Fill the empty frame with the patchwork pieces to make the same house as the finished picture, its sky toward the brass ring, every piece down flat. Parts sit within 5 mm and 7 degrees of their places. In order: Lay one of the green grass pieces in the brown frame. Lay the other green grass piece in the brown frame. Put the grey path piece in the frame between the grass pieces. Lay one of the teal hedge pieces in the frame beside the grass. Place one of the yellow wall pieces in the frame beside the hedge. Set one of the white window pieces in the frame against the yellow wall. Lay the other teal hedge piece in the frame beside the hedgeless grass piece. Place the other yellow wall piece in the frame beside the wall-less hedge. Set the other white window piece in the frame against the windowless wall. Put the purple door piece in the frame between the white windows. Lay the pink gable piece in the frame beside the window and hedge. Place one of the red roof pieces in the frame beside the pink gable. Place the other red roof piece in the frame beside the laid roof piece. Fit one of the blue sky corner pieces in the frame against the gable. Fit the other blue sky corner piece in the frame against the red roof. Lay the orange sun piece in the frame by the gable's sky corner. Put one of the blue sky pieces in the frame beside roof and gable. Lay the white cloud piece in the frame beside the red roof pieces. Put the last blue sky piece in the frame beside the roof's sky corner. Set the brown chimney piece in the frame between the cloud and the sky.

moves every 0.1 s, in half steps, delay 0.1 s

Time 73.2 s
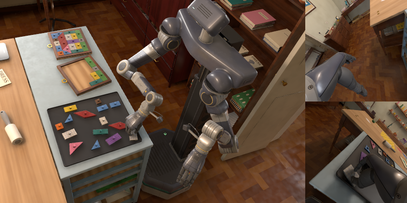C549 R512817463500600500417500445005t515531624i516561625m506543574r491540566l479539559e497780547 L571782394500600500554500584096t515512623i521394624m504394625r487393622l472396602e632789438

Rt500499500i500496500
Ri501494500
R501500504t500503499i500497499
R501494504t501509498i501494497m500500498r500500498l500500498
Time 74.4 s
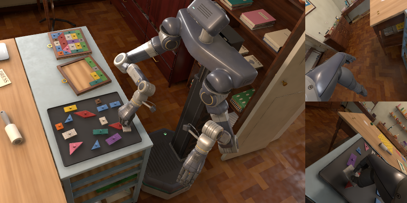C549 R500806471500600500420500440002t515533624i516557625m506544568r490540560l479540554e491775558 L571782394500600500554500584096t515512623i521394624m504394625r487393622l472396602e632789438

R422496566500490500500e505486599
R424498569500488500500m500501498r500501499l500501499e510484596
R426498570500488500500e516482591
R429500573500490500500e522480588
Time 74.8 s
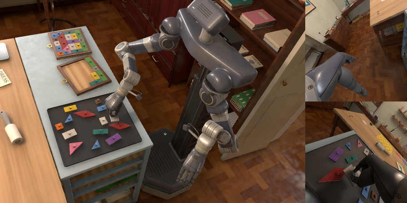C549 R482805485500600500425500433002t515533624i516558625m506544565r490541558l478541553e492772580 L571782394500600500554500584096t515512623i521394624m504394625r487393622l472396602e632789438

R430500577500490500500
R434500581500488500500
R437498581500488500500
R441498583500488500500e531472565
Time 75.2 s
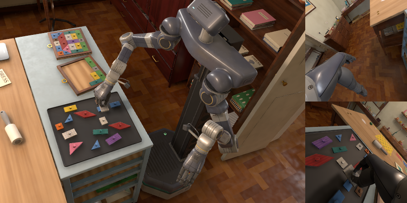C549 R467805502500600500431500427003t515533624i516558625m506545564r490542558l478541552e498767598 L571782394500600500554500584096t515512623i521394624m504394625r487393622l472396602e632789438

R445498587500488500500e531468560
R450498589500490500500e535474553
R454498590500490500500e535480544
R457500593501488501500e535484539
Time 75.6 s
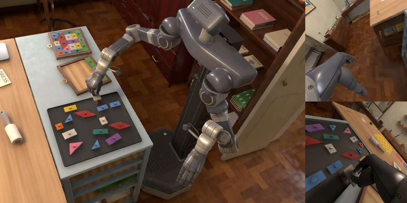C549 R454805520501600500438500422003t515533624i516558625m506545564r490542558l478541552e505761611 L571782394500600500554500584096t515512623i521394624m504394625r487393622l472396602e632789438

R460500596501488501500e532486533
R464500594500488500500e531488529
R469500594500488500500
R474502587500488500500
